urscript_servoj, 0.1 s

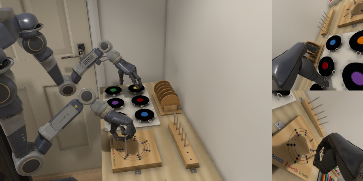R joints -21 6 -6 114 -36 -86 8, 450 -165 84, 10 -44 -90, 100 4 9, 0, tips 17 36 106, 19 52 108, 7 45 66, -10 41 60, -22 41 54. L joints 32 27 -20 102 41 -90 -44, 514 209 130, 19 -1 -98, -69 71 -14, 96, tips 15 12 123, 23 -106 124, 6 -106 125, -10 -40 66, -21 -39 60. Torso joints 581. Base. Camera 402 -830 704, 12 86 -50, 99 -15 -3
servoj([-0.3614, 0.1056, -0.1025, 1.9838, -0.6244, -1.5004, 0.1378]) # right
rq_move(255) # right
set_thumb([0.017, 0.036, 0.106]) # right
set_index([0.019, 0.052, 0.108]) # right
set_middle([0.007, 0.045, 0.066]) # right
set_ring([-0.010, 0.041, 0.060]) # right
set_little([-0.022, 0.041, 0.054]) # right
servoj([0.5552, 0.4660, -0.3532, 1.7781, 0.7186, -1.5728, -0.7701]) # left
rq_move(0) # left
set_thumb([0.015, 0.012, 0.123]) # left
set_index([0.023, -0.106, 0.124]) # left
set_middle([0.006, -0.106, 0.125]) # left
set_ring([-0.010, -0.040, 0.066]) # left
set_little([-0.021, -0.039, 0.060]) # left
set_torso([0.581])
set_base([0.000, 0.000, 0.0000])

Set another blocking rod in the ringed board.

servoj([-0.3577, 0.1006, -0.0991, 1.9853, -0.6152, -1.4933, 0.1395]) # right
rq_move(254) # right
set_thumb([0.017, 0.039, 0.105]) # right
set_index([0.020, 0.049, 0.106]) # right
set_little([-0.021, 0.041, 0.053]) # right
set_ring([-0.010, -0.039, 0.067]) # left
set_base([0.000, 0.000, 0.0001])
